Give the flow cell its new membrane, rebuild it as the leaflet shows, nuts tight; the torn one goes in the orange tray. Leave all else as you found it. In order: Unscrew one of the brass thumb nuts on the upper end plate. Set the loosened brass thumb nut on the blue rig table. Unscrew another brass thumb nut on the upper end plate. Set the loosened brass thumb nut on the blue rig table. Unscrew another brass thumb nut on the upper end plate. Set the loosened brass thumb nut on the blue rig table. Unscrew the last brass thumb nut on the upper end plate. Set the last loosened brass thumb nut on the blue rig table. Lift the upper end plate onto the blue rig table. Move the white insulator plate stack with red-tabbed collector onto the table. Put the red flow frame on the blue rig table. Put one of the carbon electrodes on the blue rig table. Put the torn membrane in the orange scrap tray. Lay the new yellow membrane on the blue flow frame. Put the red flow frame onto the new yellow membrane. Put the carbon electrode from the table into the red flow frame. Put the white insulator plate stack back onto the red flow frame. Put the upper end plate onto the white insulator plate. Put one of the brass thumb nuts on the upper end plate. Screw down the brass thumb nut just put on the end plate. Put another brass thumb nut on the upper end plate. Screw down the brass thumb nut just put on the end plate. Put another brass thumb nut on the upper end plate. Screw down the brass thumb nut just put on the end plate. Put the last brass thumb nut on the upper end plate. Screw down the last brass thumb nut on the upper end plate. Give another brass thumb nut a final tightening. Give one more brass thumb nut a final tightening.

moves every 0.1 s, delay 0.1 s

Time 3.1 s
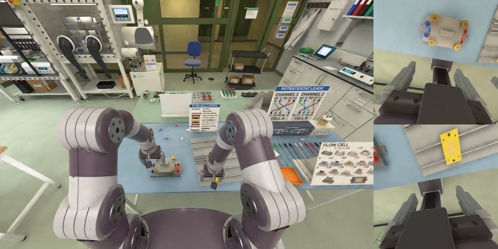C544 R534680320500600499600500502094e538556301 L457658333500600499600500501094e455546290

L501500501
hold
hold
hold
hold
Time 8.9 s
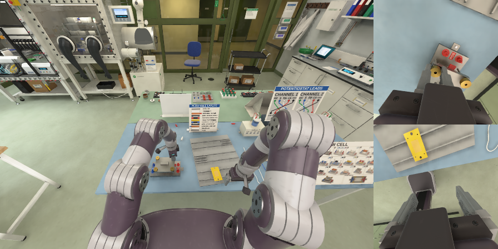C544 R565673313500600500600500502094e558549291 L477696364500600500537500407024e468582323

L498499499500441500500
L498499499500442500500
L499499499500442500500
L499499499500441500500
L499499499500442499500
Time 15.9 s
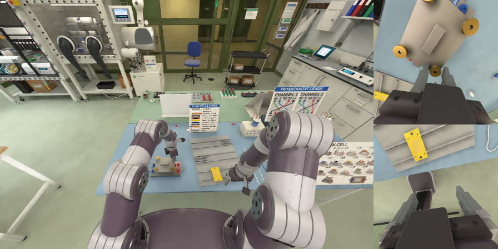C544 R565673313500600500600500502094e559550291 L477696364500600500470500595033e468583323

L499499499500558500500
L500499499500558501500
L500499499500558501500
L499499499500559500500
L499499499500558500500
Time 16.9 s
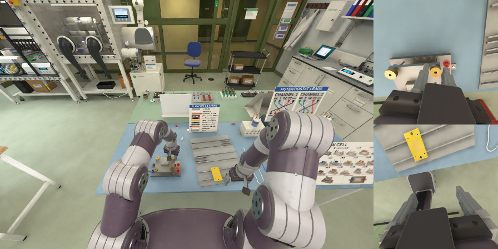C544 R565673313500600500600500502094e558550291 L477696364500600500594500465033e468583323

L500499499500559501500
L500499499500559501500
L500499499500558500500
L499499499500558500500
L499500499500558500500
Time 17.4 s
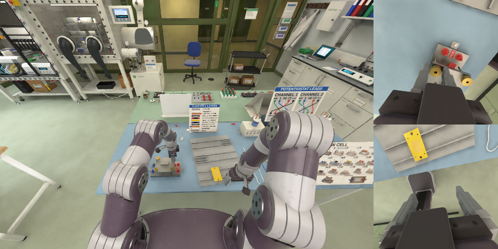C544 R565673313500600500600500502094e558550291 L477696364500600500509500400033e468583323

L499500499500558500500
L500499499501558500500
L500499499501559500500
L499499499500558500500
L499499499500553500500
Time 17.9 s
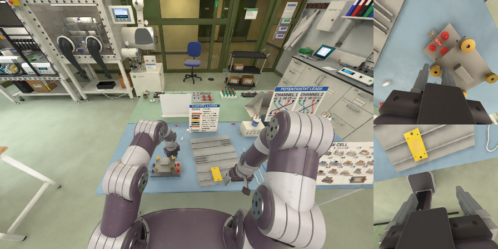C544 R565673313500600500600500502094e559550291 L477696364500600500414500449033e468583323

L500499499501533500500
L500499499501511500500
hold
hold
L499499499500475500487
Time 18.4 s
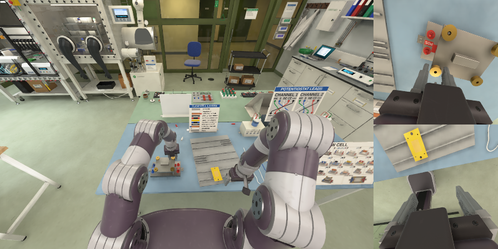C544 R565673313500600500600500502094e559550291 L477696364500600500401500488033e468583323

L499499499499450500500
L500499499500442500500
L500499499500442500500
L500500499500441499500
L500500499500441499500
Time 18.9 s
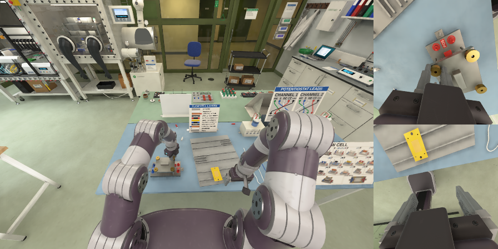C544 R565673313500600500600500502094e559550291 L477696364500600500451500413025e468583323

R500499499 L500499499500442500500
L500499499500442500500
L500499500500441499500
L500499500500442499500
L500499500500441499500
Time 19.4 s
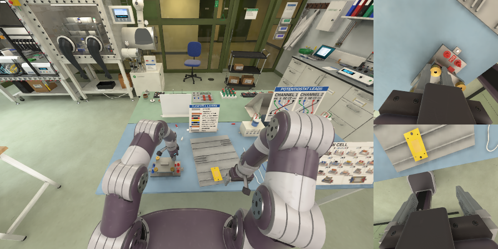C544 R565673313500600500600500502094e559550291 L477696364500600500558500418025e468583323

L500500500500443499500
L500499500500442499500
L499499500500442499500
L499499500501442499500
L499499500501441500500
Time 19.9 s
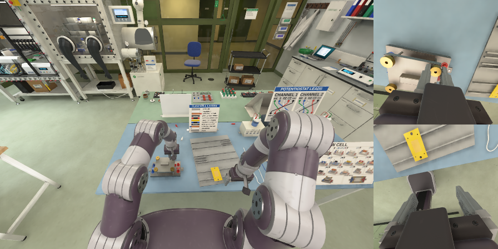C544 R565673313500600500600500502094e558550291 L477696364500600499599500516025e468583323

L499499500500442500500
L499499500500442499500
L499499500501442499500
L499499500501442500500
L499499500500442500500
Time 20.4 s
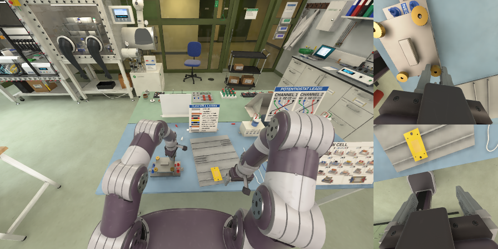C544 R565673313500600500600500502094e558550291 L477696364500600500528500596025e467583323

L498499500500443500500
L498499499501442500500
L498499499501450500510
L499499499500491500508
L499500499500536500500
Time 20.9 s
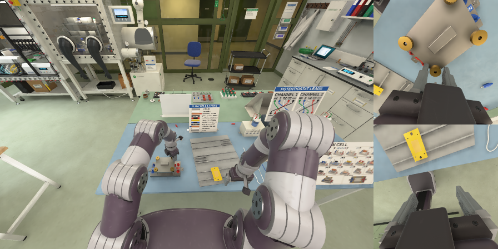C544 R565673313500600500600500502094e558550291 L477696364500600500438500578035e467583322

L499500499500555500500
L500499499500558501500
L500499499501558500500
L499499499500558500500
L499499498500558501500
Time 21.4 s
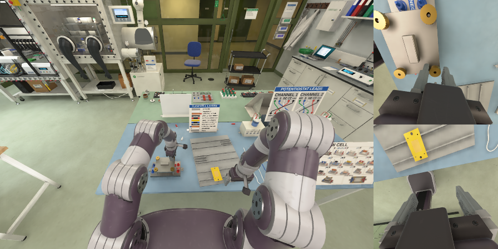C544 R565673313500600500600500502094e558550291 L477696364500600500536500593033e468583322

L500499499500558500500
L500499499500558500500
L499500499500558500500
L499500499500558501500
L499499499500558501500
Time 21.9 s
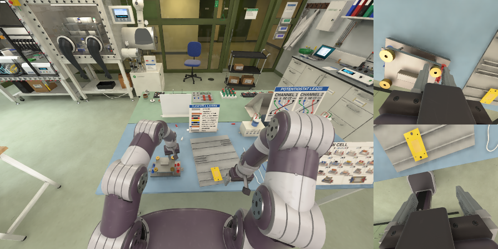C544 R565673313500600500600500502094e559550291 L477696364500600500600500509033e467583322

L500499499500558500500
L500499499500558500500
L499499499500559501500
L499499499500558501500
L500499499500558500500
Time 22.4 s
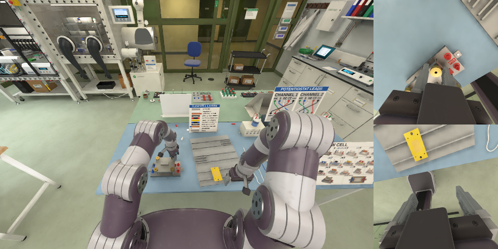C544 R565673313500600500600500502094e559550291 L477696364500600500551500414033e468583322

L500499499500558500500
L499499499500558500500
L499499499500558500500
L500500499501557500500
L500500498501558500500
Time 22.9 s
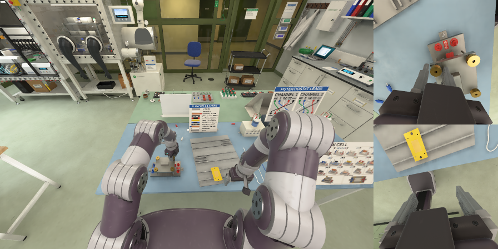C544 R565673313500600500600500502094e559550291 L477696365500600500445500417033e467583322

L499499499500558500500
L499498499500554500500
L500499499501533500500
L500499499501511500500
hold
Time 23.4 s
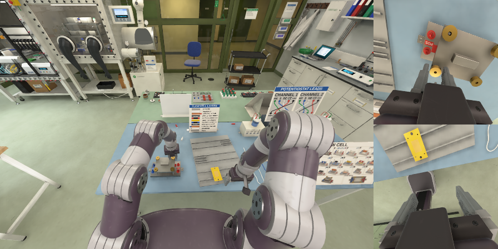C544 R565673313500600500600500502094e559550291 L477696364500600500401500487033e468583322

hold
L499499499500475500488
L499499499500450500500
L499500499500442500500
L499500499500441499500
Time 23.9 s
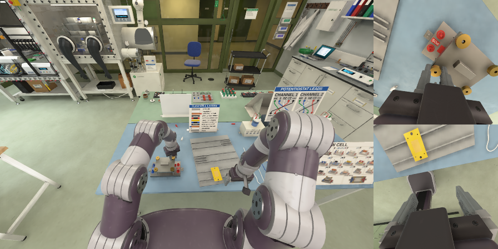C544 R565673313500600500600500502094e558550291 L477696364500600500418500443025e467583322

L499500499500441499495
L499499499500441499500
L499499499500442500500
L499499500500442500500
L499499500500441499500
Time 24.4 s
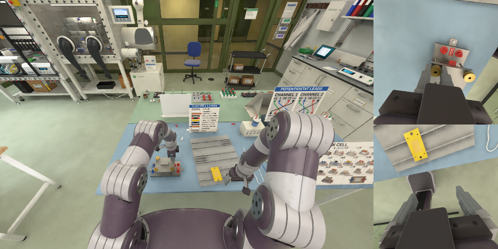C544 R565673313500600500600500502094e558550291 L477696364500600500516500401025e467583322

L499500500500442499500
L499499500500442499500
L499499500500442500500
L499499500500441500500
L499499500500442499500
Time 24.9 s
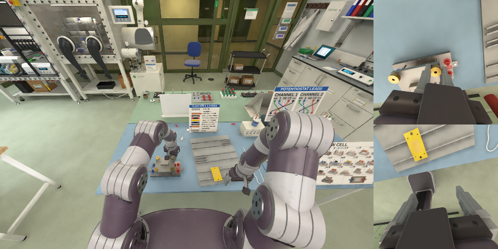C544 R565673313500600500600500502094e558550291 L477696364499600500596500472025e467583322

L499499500501443499500
L499499500501441499500
L499499500500441499500
L499499500500442499500
L499499500501441500500
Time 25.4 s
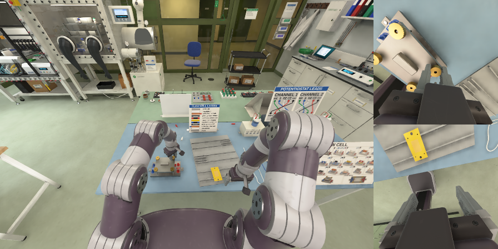C544 R565673313500600500600500502094e558550291 L477696364500600499567500574025e467583322

L499499500501442500500
L499499500500441500500
L499499500500442500500
L499499500501442500500
L499499499501450500510
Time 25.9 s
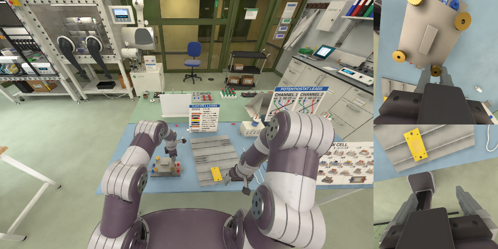C544 R565673313500600500600500502094e558550291 L477695364500600499463501593025e468583322

L499499499501491500508
L499500499500536500500
L499500499500555500500
L499499499500559500500
L500499499500558500500
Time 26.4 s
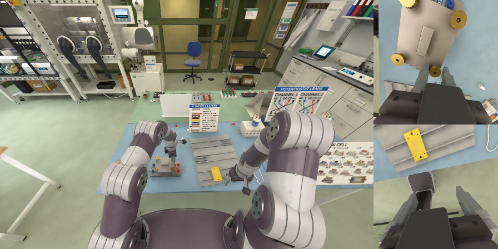C544 R565673313500600500600500502094e559550291 L477696364500600500492500600033e468583322

L500499499500558500500
L500499499500559500500
L499499499500558500500
L499499499500557500500
L500499499500558500500
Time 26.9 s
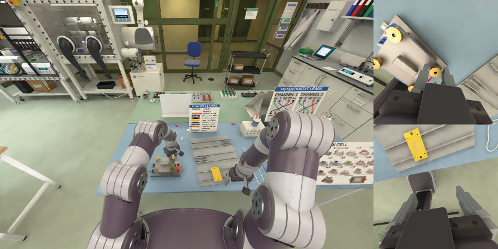C544 R565673313500600500600500502094e559550291 L477696364500600500586500551033e467583322

L500499499500559500500
L499500499501559501500
L499500499501558501500
L500499499500558500500
L500499499500557500500
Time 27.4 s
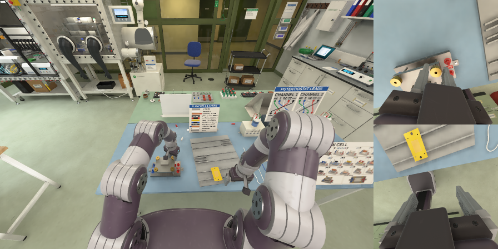C544 R565673313500600500600500502094e559550291 L477696364500600500583500444033e468583322

L499499499500558501500
L499499499500558501500
L500499499500558500500
L500499499500558500500
L499499499500558500500
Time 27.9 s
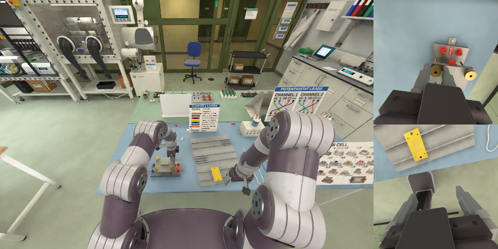C544 R565673313500600500600500502094e559550291 L477696364500600500486500401033e467583322

L499499499500558500500
L499499499501558500500
L500499499501558500500
L500499499500554500500
L500499499500533500500
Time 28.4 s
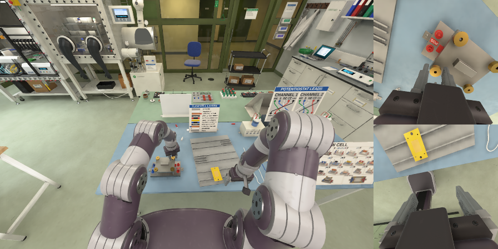C544 R565673313500600500600500502094e559550291 L477695364500600500405500469033e467583322

L499499499500511500500
hold
hold
L500500499501475500488
L500500499501450500500
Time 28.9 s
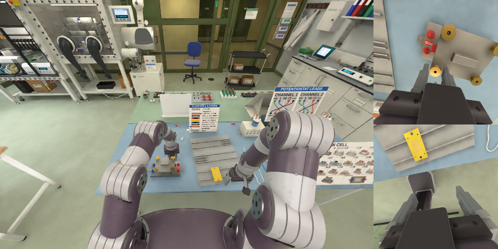C544 R565673313500600500600500502094e559550291 L477695364500600500402500483033e467583322

L499499499500441500500
L500499499500442500500
L500499499500442499496
L500499499500441499500
L500499499500442500500
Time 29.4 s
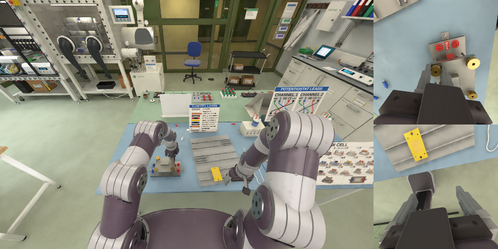C544 R565673313500600500600500502094e559550291 L477696364500600500472500404024e468583322

L500499499500442500500
Re500500499 L500499500500442499500e500498503
L500499500500442499500
L500499500500442499500
L500499500500441499500
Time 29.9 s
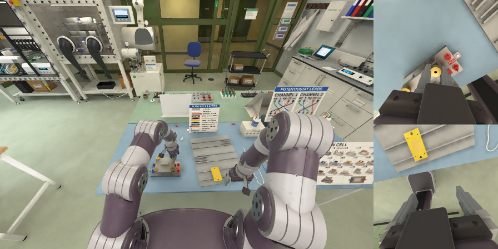C544 R565674313500600500600500502094e558550291 L477696364500600500574500433024e468583323

L500499500501442500500
L500499500501442500500
L499499500501441499500
L499499500501442499500
L499499500500442499500
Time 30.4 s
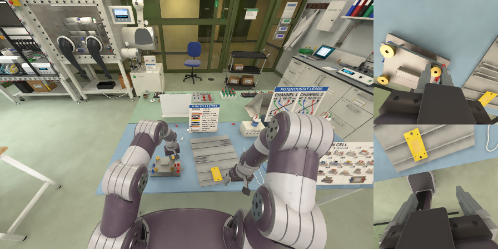C544 R565674313500600500600500502094e558550291 L477696364500600500592501538024e468583323

L499499500500442499500
L499499500501442500500
L498499500501441500500
L498499500501442499500
L498499500501442500500
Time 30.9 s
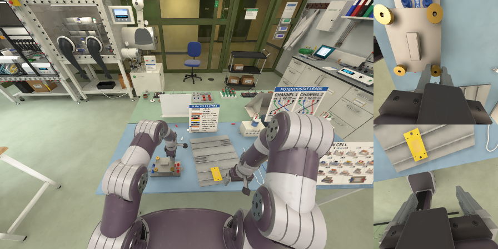C544 R565674313500600500600500502094e558550291 L477696364500600499506501600024e467583323

L498499499501442500500
L498499499501450500510
L498499499500491500508
L499499499500536500500
L500500499500555501500
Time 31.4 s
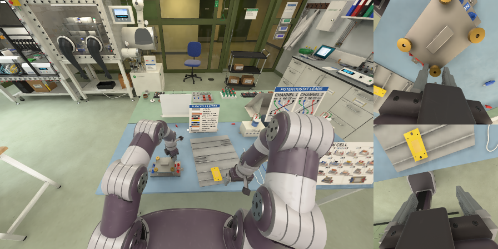C544 R565674313500600500600500502094e558550291 L477696364500600500449501586032e467583322

L500500498501559501500
L500499498500558500500
L499499499500557500500
L499499500500558500500
L499499499500558500500
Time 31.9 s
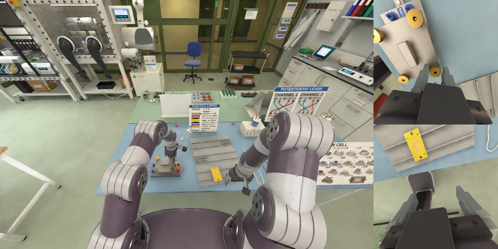C544 R565674313500600500600500502094e558550291 L477696364500600500555500584032e468583322

L500499499500559500500
L500499499500558501500
L499499499500558501500
L499500499500558500500
L499500499500559500500
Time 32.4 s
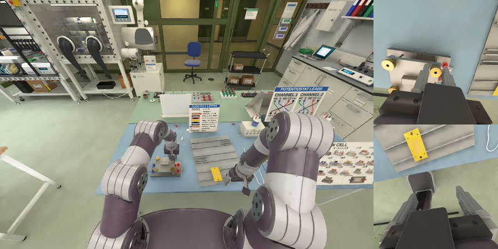C544 R565674313500600500600500502094e558550291 L477696364500600500599500487032e468583322

L500499499500558501500
L500499499500558501500
L500499499500559500500
L499499499500558500500
L499499499500558500500
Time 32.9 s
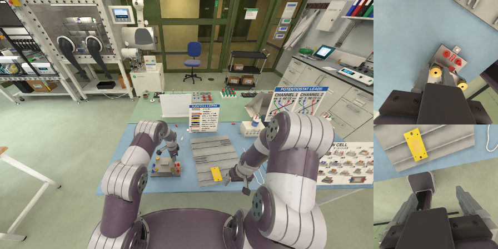C544 R565674313500600500600500502094e558550291 L477696364500600500531500405032e468583322

L499499499500558500500
L500499499501558500500
L500499499501558500500
L499499499500558501500
L499499499500557501500
